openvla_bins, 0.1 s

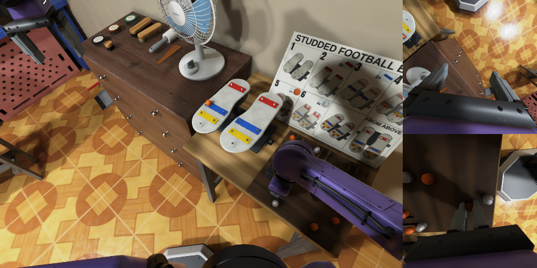R 237 174 646, 12 55 83, -55 73 -40, 17. L -346 -196 503, 13 55 83, -99 15 5, 94. Base. Camera 681, -13 -55 -83

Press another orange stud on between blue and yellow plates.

128 128 128 128 128 128 0 128 128 128 128 128 128 255 128 128 128
